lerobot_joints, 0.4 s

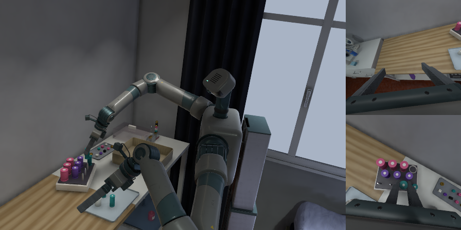R joints 105 28 -122 94 78 -52 -115, 748 -156 177, 41 4 -91, 12 -99 1, 25. L joints -6 76 39 141 -109 95 29, 469 491 370, 67 11 -73, -8 -97 -22, 128. Torso joints 729. Base. Camera 139 1345 1059, 9 -93 -36, -99 -14 10
{"right_j1.pos": 105.3, "right_j2.pos": 28.0, "right_j3.pos": -122.3, "right_j4.pos": 93.8, "right_j5.pos": 78.1, "right_j6.pos": -52.2, "right_j7.pos": -114.7, "right_grip.pos": 19, "left_j1.pos": -6.0, "left_j2.pos": 76.2, "left_j3.pos": 38.8, "left_j4.pos": 141.0, "left_j5.pos": -108.7, "left_j6.pos": 94.5, "left_j7.pos": 29.1, "left_grip.pos": 100, "t1.pos": 729.5, "forward.pos": 0.0, "left.pos": 0.0, "turn_left.pos": 0.0}

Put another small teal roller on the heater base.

{"right_j1.pos": 101.1, "right_j2.pos": 27.3, "right_j3.pos": -123.2, "right_j4.pos": 92.7, "right_j5.pos": 73.6, "right_j6.pos": -50.0, "right_j7.pos": -112.1, "right_grip.pos": 0, "left_j1.pos": -6.0, "left_j2.pos": 76.3, "left_j3.pos": 38.8, "left_j4.pos": 141.0, "left_j5.pos": -108.7, "left_j6.pos": 94.5, "left_j7.pos": 29.1, "left_grip.pos": 100, "t1.pos": 729.4, "forward.pos": 0.0, "left.pos": -0.1, "turn_left.pos": 0.0}
